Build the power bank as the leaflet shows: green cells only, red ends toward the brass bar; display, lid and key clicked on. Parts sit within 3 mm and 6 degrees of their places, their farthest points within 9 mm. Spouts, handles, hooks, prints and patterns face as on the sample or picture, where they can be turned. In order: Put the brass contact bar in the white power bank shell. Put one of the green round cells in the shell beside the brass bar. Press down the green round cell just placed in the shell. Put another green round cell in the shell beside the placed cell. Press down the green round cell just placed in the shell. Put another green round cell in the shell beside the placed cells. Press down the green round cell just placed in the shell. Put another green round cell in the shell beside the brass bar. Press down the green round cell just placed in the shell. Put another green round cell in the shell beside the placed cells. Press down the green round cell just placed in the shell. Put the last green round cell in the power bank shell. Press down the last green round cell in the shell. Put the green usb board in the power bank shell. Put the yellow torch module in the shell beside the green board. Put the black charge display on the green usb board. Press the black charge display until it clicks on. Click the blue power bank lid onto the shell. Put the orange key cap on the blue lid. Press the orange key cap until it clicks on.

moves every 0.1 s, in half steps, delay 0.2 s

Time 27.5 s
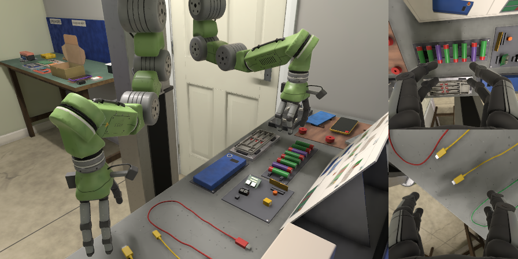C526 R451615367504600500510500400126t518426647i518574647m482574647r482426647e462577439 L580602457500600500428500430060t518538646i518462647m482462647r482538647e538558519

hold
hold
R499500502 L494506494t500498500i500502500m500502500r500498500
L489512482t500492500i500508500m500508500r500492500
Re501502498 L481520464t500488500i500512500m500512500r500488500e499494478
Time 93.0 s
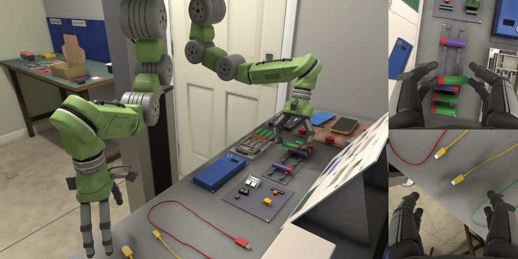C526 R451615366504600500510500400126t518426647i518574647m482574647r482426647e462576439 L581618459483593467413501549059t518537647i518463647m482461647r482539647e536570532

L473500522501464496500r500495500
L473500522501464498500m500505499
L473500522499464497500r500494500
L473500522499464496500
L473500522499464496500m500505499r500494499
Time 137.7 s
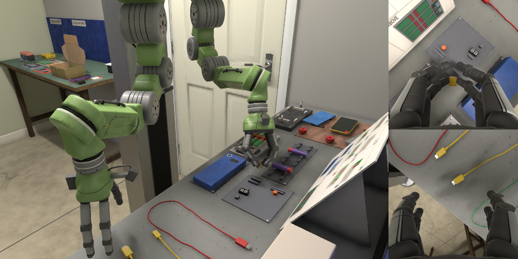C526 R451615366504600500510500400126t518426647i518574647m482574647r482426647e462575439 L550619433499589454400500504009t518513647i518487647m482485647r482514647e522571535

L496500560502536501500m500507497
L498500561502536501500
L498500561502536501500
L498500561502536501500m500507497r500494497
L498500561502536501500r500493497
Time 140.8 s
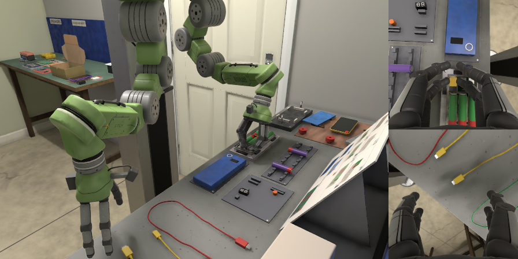C526 R451615366504600500510500400126t518426647i518574647m482574647r482426647e462575439 L548624464470589465423500564009t518513647i518487647m482486647r482514647e519570546

Lt500503500i500497500m500508496r500491496
L499498502t500505500i500495500m500505496r500494496
L499496502m500504496r500495496
Lt500503500r500496496
Lm500503497r500497497e499506502
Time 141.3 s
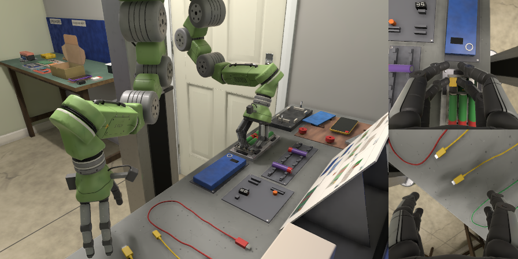C526 R451615366504600500510500400126t518426647i518574647m482574647r482426647e462575439 L548624464470589465423500564017t518517647i518484647m482486646r482514646e519570546

Lm500503498r500497498
Lm500502499r500498499
Lm500502500r500499500
Lm500501501r500499501
Lm500501501r500500501
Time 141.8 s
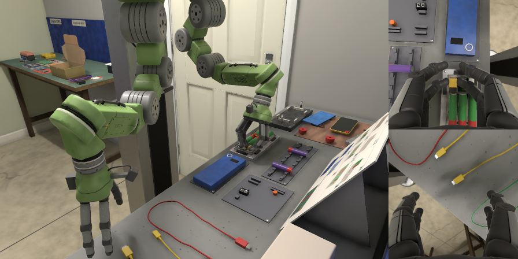C526 R451615366504600500510500400126t518426647i518574647m482574647r482426647e462575439 L548623464470589465423500564020t518518647i518482647m482485644r482515644e519571547

Lm500500501r500500501
hold
Lm500499501r500500501
Lm500498501r500501501
Lr500502501
hold
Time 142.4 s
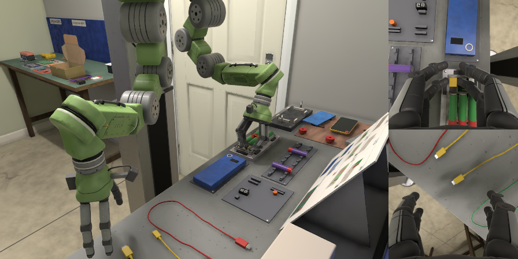C526 R451615366504600500510500400126t518426647i518574647m482574647r482426647e462575439 L548623464470589465423500564020t518518647i518482647m482484646r482516646e519571546

Lm500499500
Lr500501500
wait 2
L499492502t500505500i500494500m500494500r500506500
L500484500t500508500i500492500m500492500r500508500
L497484490
L491490476500498500500
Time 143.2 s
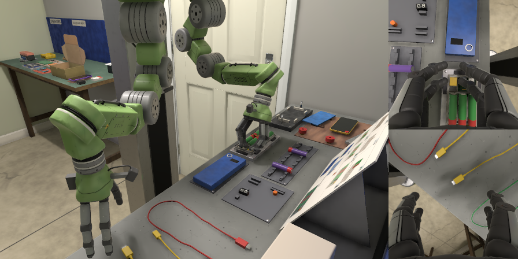C526 R451615366504600500510500400126t518426647i518574647m482574647r482426647e462575439 L548622463470589465423500564027t518522647i518479647m482478647r482522647e519570546

L486494455i500498500
L482500437501496498500
L479500419501494498500
L477500407
L474500402500494500500
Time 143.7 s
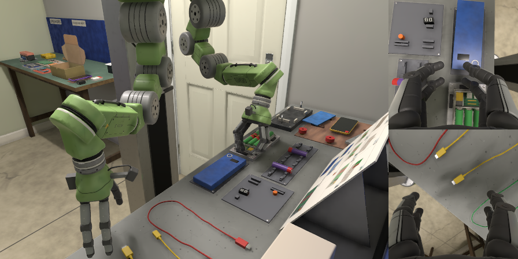C526 R451615366504600500510499400126t518426647i518574647m482574647r482426647e462575439 L544621449472589465421500562036t518526647i518474647m482474647r482526647e523570538

L472502404501494498500
L471500405499494497500
L475500407498494499500
L477500418498494499500
L480500434
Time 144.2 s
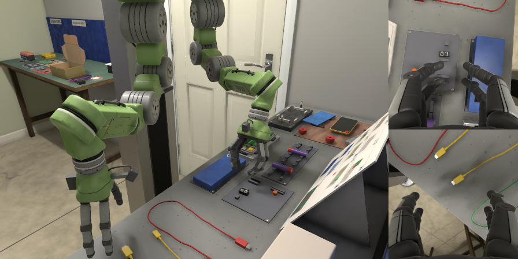C526 R451615366504600500510499400126t518426647i518574647m482574647r482426647e462575439 L537622422474590465419499558036t518526647i518474647m482474647r482526647e528567517

L488498456499496497500
L493498477
L497500490
hold
hold
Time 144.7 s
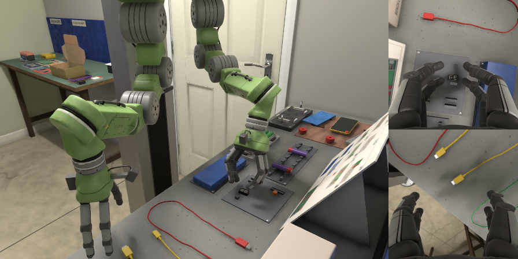C526 R451615366504600500510499400126t518426647i518574647m482574647r482426647e462575439 L534622411476590464417500556036t518526647i518474647m482474647r482526647e528565508

hold
L499498502
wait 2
L499512504e501494498
L499526504
L501530504499500502500
L501528504
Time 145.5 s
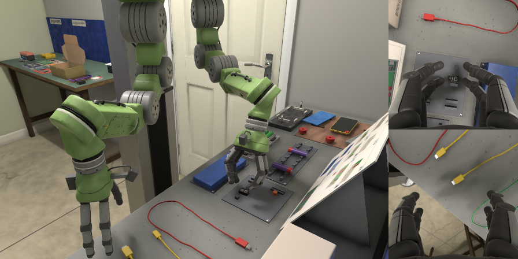C526 R451615366504600500510499400126t518426647i518574647m482574647r482426647e462574439 L534624411476590464417500556036t518526647i518474647m482474647r482526647e528565507

L499516504
hold
hold
Lt500497500i500503500m500503500r500497500
Lt500495500i500505500m500505500r500495500
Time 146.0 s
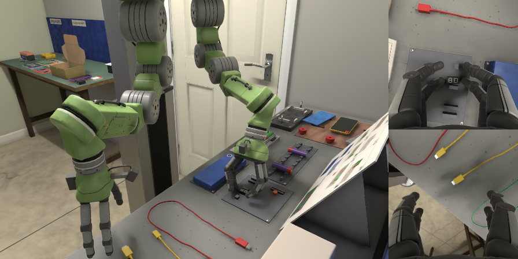C526 R451615366504600500510499400126t518426647i518574647m482574647r482426647e462574439 L534629411475590464417500556036t518526647i518474647m482474647r482526647e528566508

Lt500495500i500505500m500505500r500495500
Lt500499500i500502500m500502500r500498500
Lt500495499i500507498m500507498r500493498
Lt500494498i500509497m500509497r500491497
Lm500509497r500491497
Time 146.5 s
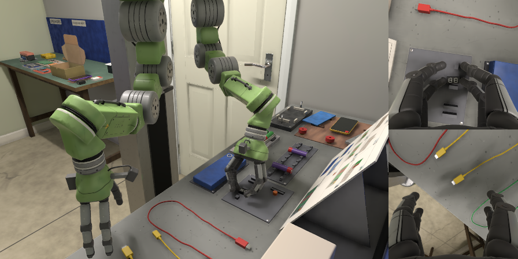C526 R451615366504600500510500400126t518426647i518574647m482574647r482426647e462574439 L534629411475590464417500556026t518521646i518479646m482479647r482521647e528566508

hold
Lt500503501i500495502m500501500r500499500
L501488503t500504502m500501501
L501476503r500499501
L500464506r500498500
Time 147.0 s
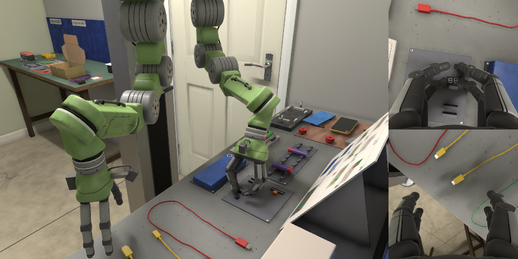C526 R451615366504600500510500400126t518426647i518574647m482574647r482426647e462574439 L534628411475590464417500556019t518518646i518483646m482479647r482521646e528566508

L500456513
L503464528502502501500m500503499r500497499
L507480547
L513492572501504503500m500504499r500497499
L515496590503506503500r500496499
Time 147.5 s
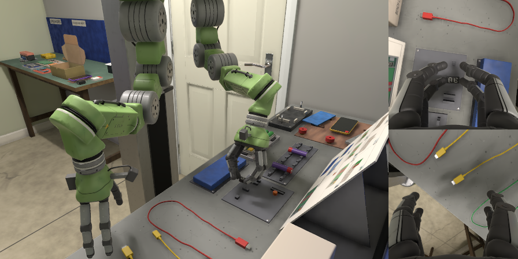C526 R451615366504600500510500400126t518426647i518574647m482574647r482426647e462574439 L535620417475590465417499556023t518520647i518481646m482479647r482521647e528564513

Re501498498 L518500601503506503500m500504499e492524571
L518502606503506503500
L518502608505506504500
L518500606504506506500r500495499
L518502606502506505500m500505498
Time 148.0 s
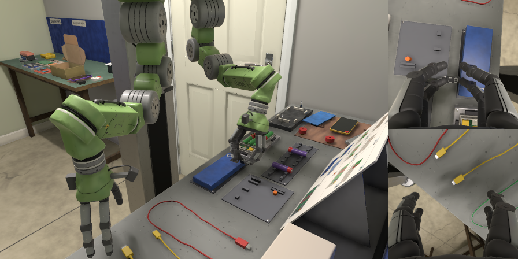C526 R451615366504600500510500400126t518426647i518574647m482574647r482426647e462574439 L540619443471590467420496560023t518520647i518481646m482480647r482521647e524568533

L517502603503506503500
L514502594505506504500r500495499
L511502578505506504500
L509502554
L506502532m500505498r500494498
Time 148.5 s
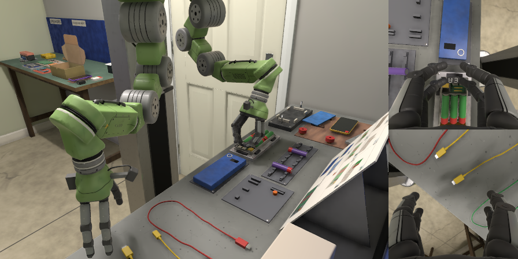C526 R451615366504600500510500400126t518426647i518574647m482574647r482426647e462574439 L544619468466589471423492564023t518520647i518481646m482480647r482520647e518569547

L503500516
L499500508
L501500504m500506499r500494498
hold
Lr500493498
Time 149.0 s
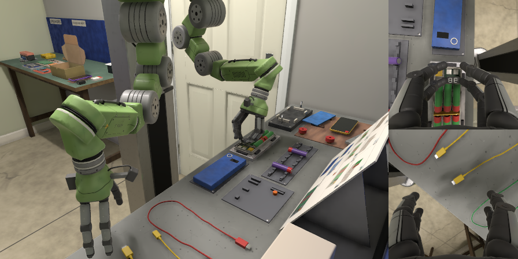C526 R451615366504600500510500400126t518426647i518574647m482574647r482426647e462574439 L545620472466590472424491564023t518520647i518481646m482480646r482520647e517569549

hold
Lm500507498
hold
L499500502500502500500e500490500
L499508502
L499514502m500508498
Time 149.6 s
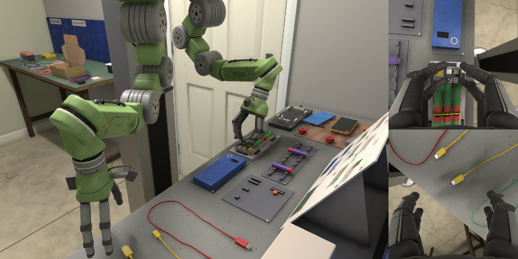C526 R451615366504600500510500400126t518426647i518574647m482574647r482426647e462574439 L545620473465590472424491565023t518520647i518481646m482480647r482520647e517568549

L501516504
L501512503
L499510502
L499506502
Lr500492497
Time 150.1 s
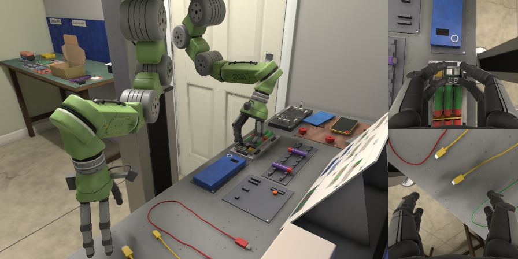C526 R451615366504600500510499400126t518426647i518574647m482574647r482426647e462574439 L545623472465590472424491565023t518520647i518481646m482480647r482520647e517569549

Lm500508497
hold
hold
Lt500504500i500495500m500503498r500497498
Lr500498498
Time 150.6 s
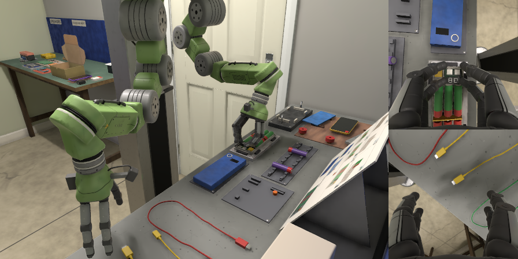C526 R451615366504600500510500400126t518426647i518574647m482574647r482426647e462574439 L545624472465590472424491565023t518520647i518481646m482480647r482520647e517569549

Lm500502498r500498498
Lm500502499r500499499
Lm500501499
Lm500500499r500499500
Lm500499500r500499500
Lr500501500
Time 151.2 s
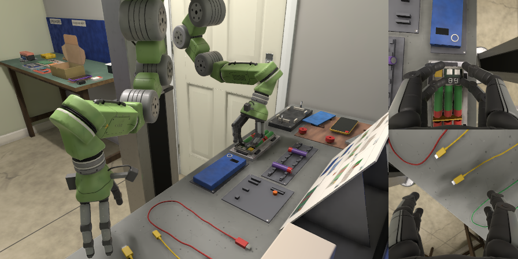C526 R451615366504600500510499400126t518426647i518574647m482574647r482426647e462574439 L545624472465590472424491565031t518524647i518476646m482479645r482521645e517569549

hold
Lm500499501
Lm500498501r500502501
hold
L499498502e499488502
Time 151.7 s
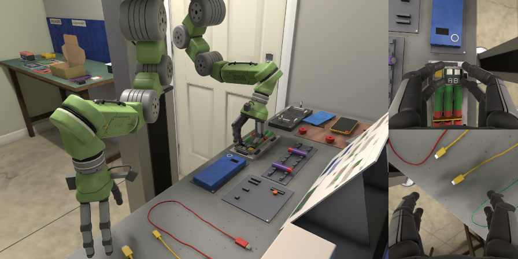C526 R451615366504600500510499400126t518426647i518574647m482574647r482426647e462574439 L545624472465590472424491565031t518523647i518476646m482478646r482522646e517569549

L499492502
L499486504
L495486507494500494500
L490490509488500485500
L480494514491500489500
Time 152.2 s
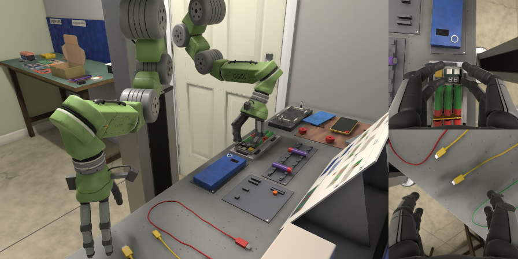C526 R451615366504600500510500400126t518426647i518574647m482574647r482426647e462573440 L545622472466590472424492565031t518523647i518476646m482477646r482524647e516567550

L472496520
L477500517
L488504511
L496508505
L499512502
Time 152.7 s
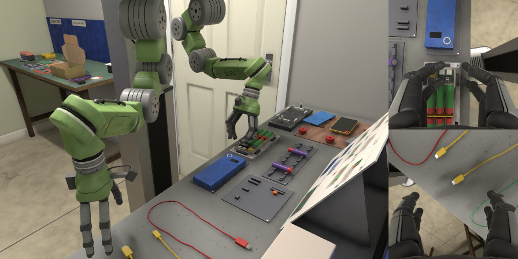C526 R451615367504600500510499400126t518426647i518574647m482574647r482426647e462573440 L540621476472590467424500565031t518524647i518476646m482477646r482524647e510567557

L501514503
L501518504
L500524506
L501530509m500497502
L499530510m500495504
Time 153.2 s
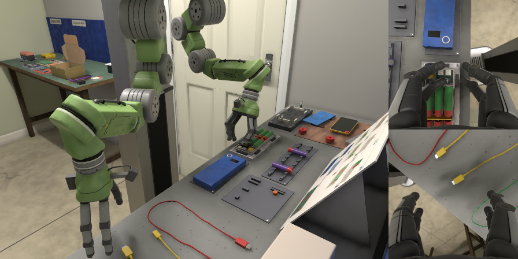C526 R451615366504600500510499400126t518426647i518574647m482574647r482426647e462573440 L540623475472590467424501565031t518524647i518476646m482479644r482524647e510568557

Lm500493505
Lm500492506
Lm500490506
Lt500502500i500498500m500487507r500502500
L496518511t500508500i500493500m500479506r500508500
L497506509t500513500i500487500m500470505r500513500
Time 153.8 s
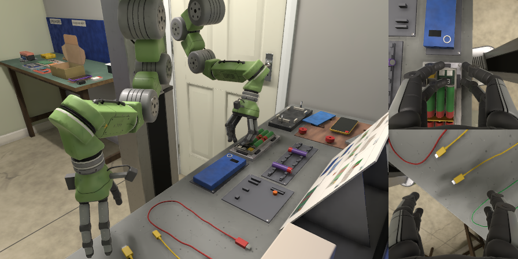C526 R451615367504600500510499400126t518426647i518574647m482574647r482426647e462573440 L540624475474590466424503565031t518524647i518476646m482481643r482524647e510569558

L497492508502502505500t500517500i500483500m500461503r500517500e501506496
Re501500498 L497478501501504504500t500518500i500482500m500455499r500518500e505512493
L498476493499512502500t500515500i500484500m500461494r500516500
L497486490498520499500m500495498
L493496489498530499500m500512501
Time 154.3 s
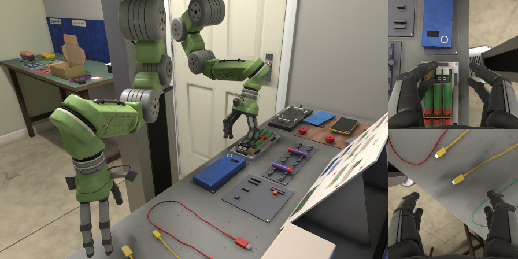C526 R451615366504600500510499400126t518426647i518574647m482574647r482426647e462573439 L540620476472590467426501567071t518544647i518457647m482441647r482543647e511570557

L492500487497536497500m500518502
L494500485495536496500
L494500485497536497500
L494500487497538497500
L492500487495538496500
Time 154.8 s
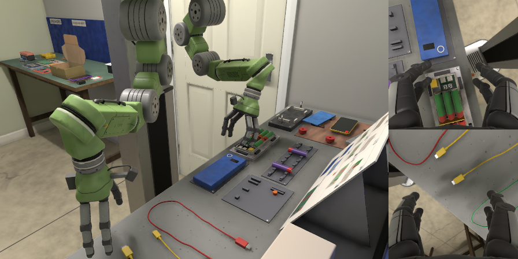C526 R451615366504600500510499400126t518426647i518574647m482574647r482426647e462573440 L538619472465590475449504586085t518550647i518450647m482448647r482550647e516570550

L492502487495536496500
L493502485497536497500
L494500487497538497500
L492500487495538496500
L493500485496536494500
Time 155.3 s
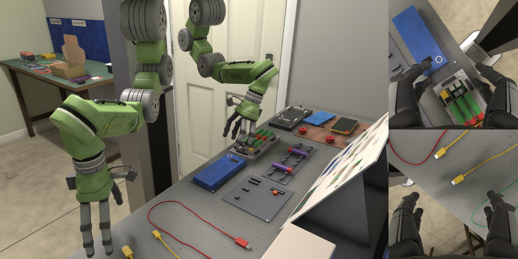C526 R451615366504600500510499400126t518426647i518574647m482574647r482426647e462573440 L536620468461591485482508598085t518550647i518450647m482449647r482550647e521570542

L493500485498536495500
L492500487497536497500
L492500487495538496500
L492500487495538496500
L490500486497536497500
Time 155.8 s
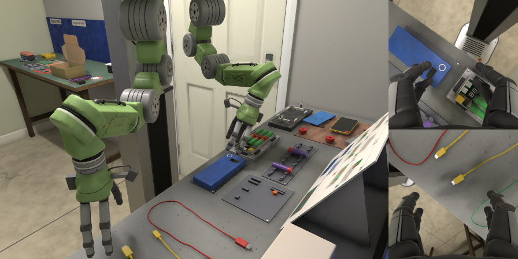C526 R451615366504600500510499400126t518426647i518574647m482574647r482426647e462573440 L534620464461592496518512598085t518550647i518450647m482449647r482550647e524569534

L490500486497536497500
L490500486495536496500
L492500487495536496500
L492500487497536497500
L490500486498536495500
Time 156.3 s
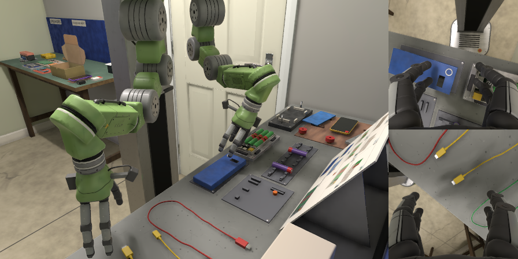C526 R451615366504600500510499400126t518426647i518574647m482574647r482426647e462573440 L532621459465593506551514585085t518550647i518450647m482449647r482550647e525569526

L490500486496536494500
L489500488495538496500e497490478
L489500488495538496500e497484478
L490498486495536496500e495488477
L492500487497536497500e495492477
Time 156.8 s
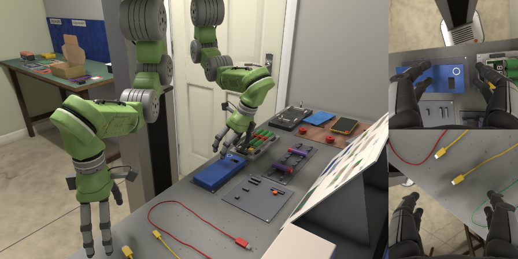C526 R451615366504600500510500400126t518426647i518574647m482574647r482426647e462573440 L529621455472595515578513562085t518550647i518450647m482449647r482550647e525566520

L491500489497538497500e495494479
L492500487495538496500e491496482
L490500486495536496500e491494482
L489500488495536496500e491494484
L489500488495536496500
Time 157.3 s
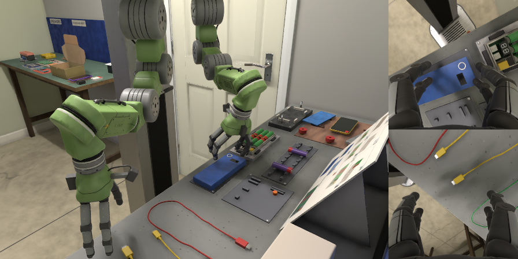C526 R451615366504600500510499400126t518426647i518574647m482574647r482426647e462573440 L527621451481596520594512530085t518550647i518450647m482449647r482550647e523564514

L489500488496536494500
L489498488496536494500
L489498488497538497500
L491500489497538497500e489502488
L489500488495536496500e488502492
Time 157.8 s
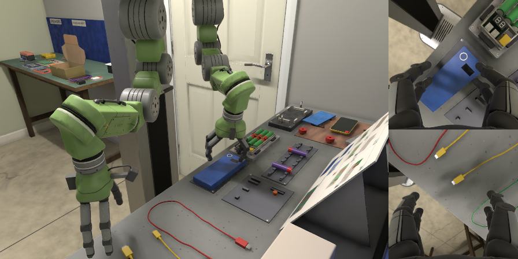C526 R451615366504600500510499400126t518426647i518574647m482574647r482426647e462573440 L525622447492597521600509496085t518550647i518450647m482449647r482550647e520565510

L489500488495536496500
L489500488495536496500
L491500489495536496500
L491500490497538497500
L491500490498538495500
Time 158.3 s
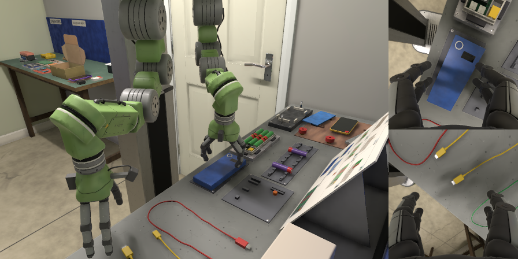C526 R451615366504600500510499400126t518426647i518574647m482574647r482426647e462573440 L523622443503598518592505462085t518550647i518450647m482449647r482550647e517567508

L489500488495536496500
L493500491497528497500
L495500496499518497500
L496500499498510499500
hold
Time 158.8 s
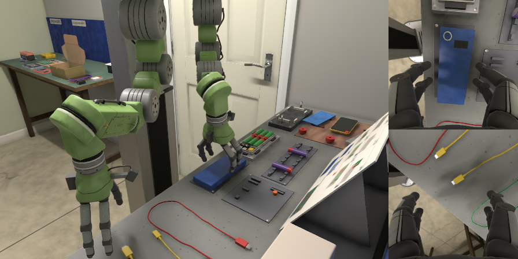C526 R451615366504600500510499400126t518426647i518574647m482574647r482426647e462573440 L521622439511598514576501435085t518550647i518450647m482449647r482550647e515570507

hold
hold
hold
L501512504
L501526504
L501532503
